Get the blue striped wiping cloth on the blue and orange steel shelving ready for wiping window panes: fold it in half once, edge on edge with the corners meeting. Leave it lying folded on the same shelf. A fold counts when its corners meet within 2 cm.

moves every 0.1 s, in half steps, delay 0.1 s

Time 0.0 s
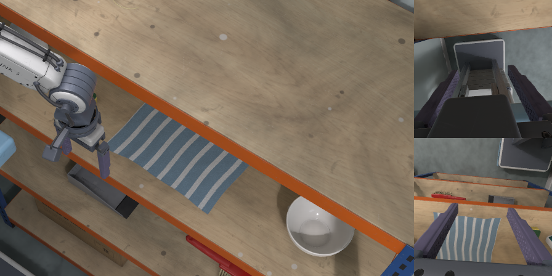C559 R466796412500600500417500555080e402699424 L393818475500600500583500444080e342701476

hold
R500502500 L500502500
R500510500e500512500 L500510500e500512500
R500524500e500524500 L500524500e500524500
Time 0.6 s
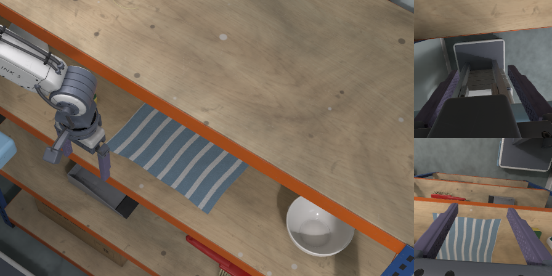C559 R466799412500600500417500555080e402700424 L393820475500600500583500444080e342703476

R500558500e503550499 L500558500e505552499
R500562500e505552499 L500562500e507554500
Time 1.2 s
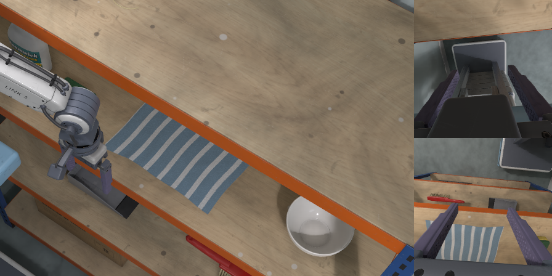C559 R466814412500600500417500555080e403714424 L393835475500600500583500444080e344717476

R500550500e500550500 L500548500e498550499
R500552500e500550500 L500552500e500550500
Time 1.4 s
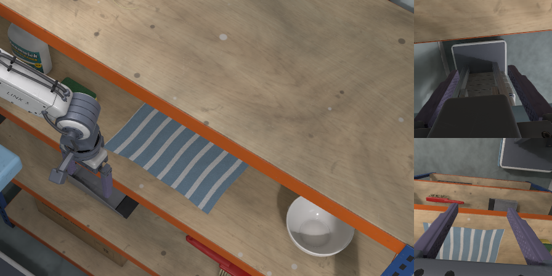C559 R466818412500600500417500555080e403718424 L393840475500600500583500444080e343721476

R500550500e500550500 L500548500e498550499
R500548500e498550499 L498548499e498550499
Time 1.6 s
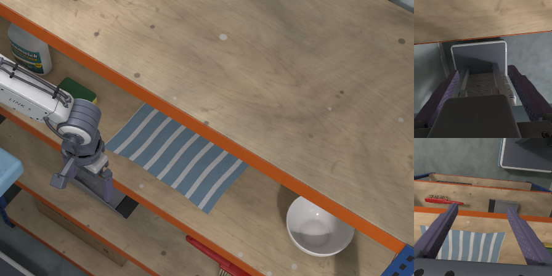C559 R466823412500600500417500555080e403723424 L393844475500600500583500444080e343726476

R500548500e498550499 L500548500e498550499
R500548500e497550501 L500550500e500550500
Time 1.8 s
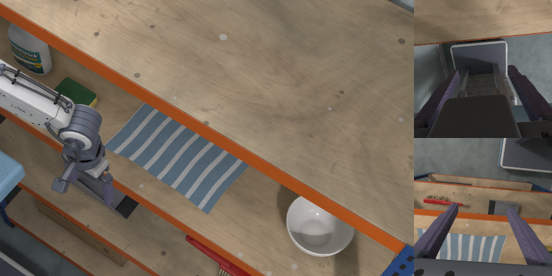C559 R466827412500600500417500555080e403727424 L393849475500600500583500444080e343730476

R500550500e500550500 L500552500e500550500
R500550500e500550500 L500550500e500550500
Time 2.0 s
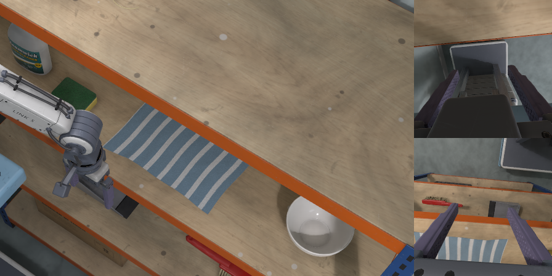C559 R466832412500600500417500555080e403732424 L393853475500600500583500444080e343735476

R500550500e500550500 L500548500e500550500
R500550500e500550500 L500548500e500550500
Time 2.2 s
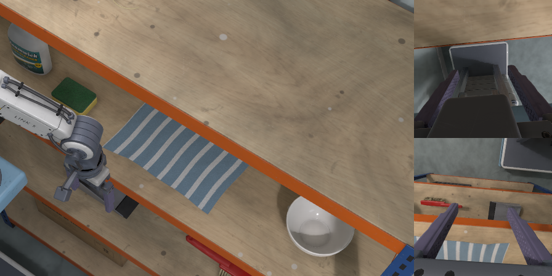C559 R466837412500600500417500555080e403736424 L393858475500600500583500444080e343739476

R498548499e498550499 L500548500e498550499
R500542500e495550501 L500544500e493548500
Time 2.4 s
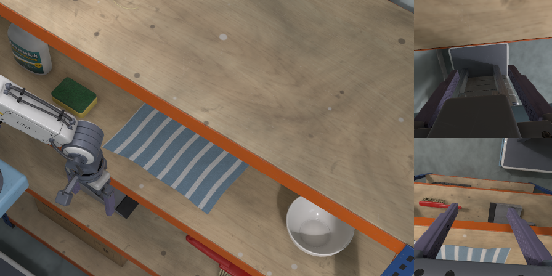C559 R466841412500600500417500555080e403741424 L393862475500600500583500444080e343744476

R500532500e492546502 L500532500e488544500
R500520500e495530501 L500518500e491528499
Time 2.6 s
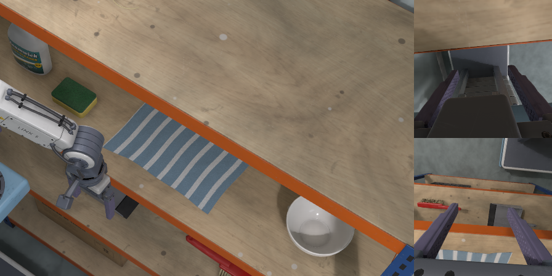C559 R466845412500600500417500555080e403745424 L393866475500600500583500444080e343748476

L500508500
hold
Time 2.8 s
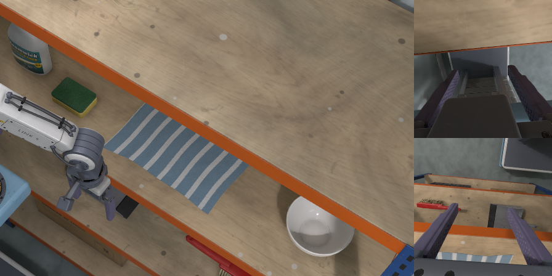C559 R466846412500600500417500555080e402749424 L393867475500600500583500444080e342751476

hold
R500500500
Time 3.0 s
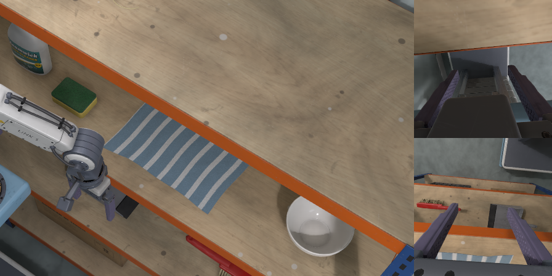C559 R466846412500600500417500555080e402749424 L393868475500600500583500444080e342752476

Re495508501 L500500500e493506500
R500498500e492518502 Le486514501
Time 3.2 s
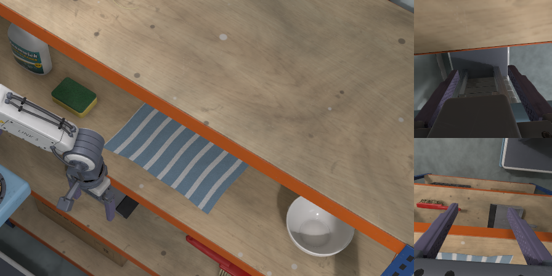C559 R466846412500600500417500555080e402749424 L393868475500600500583500444080e342752476

Re486528503 L500498500e477522500
Re484534504 Le472528499
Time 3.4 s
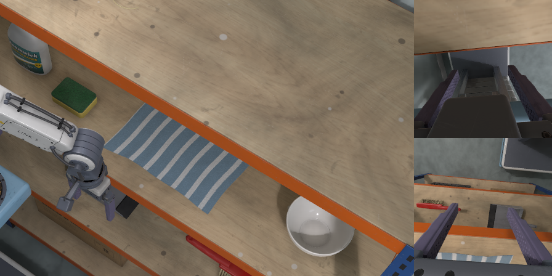C559 R466846412500600500417500555080e401750424 L393868475500600500583500444080e341753476

Re484540504 Le469534500
Re484544504 Le469538500
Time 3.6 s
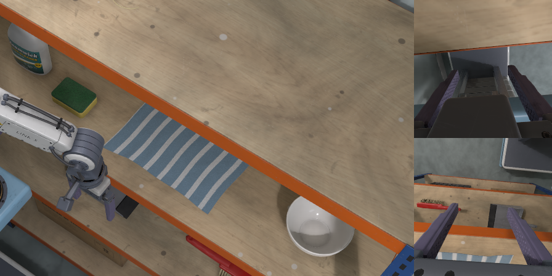C559 R466846412500600500417500555080e400753425 L393868475500600500583500444080e338755476

Re484546504 Le469542500
Re485546502 Le469542500
